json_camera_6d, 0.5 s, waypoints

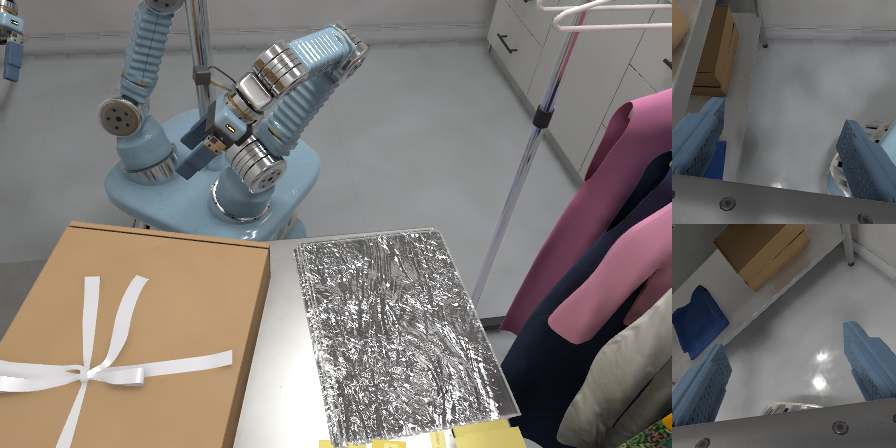R -703 -303 1212, -6 100 -6, -93 -4 36, 94. L -258 -121 1035, -75 58 31, -12 -58 80, 94. Camera 1545, 6 -69 -72
{"right": {"position": [-0.703, -0.303, 1.212], "rotation": [-0.352, -0.079, -0.932, -0.934, -0.037, 0.356], "gripper": 0.094}, "left": {"position": [-0.258, -0.121, 1.035], "rotation": [-0.649, -0.565, -0.510, -0.123, -0.583, 0.803], "gripper": 0.094}}

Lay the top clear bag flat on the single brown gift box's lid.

{"right": {"position": [-0.702, -0.315, 1.199], "rotation": [-0.352, -0.079, -0.932, -0.934, -0.037, 0.356], "gripper": 0.094}, "left": {"position": [-0.256, -0.133, 1.021], "rotation": [-0.649, -0.565, -0.510, -0.123, -0.583, 0.803], "gripper": 0.094}}
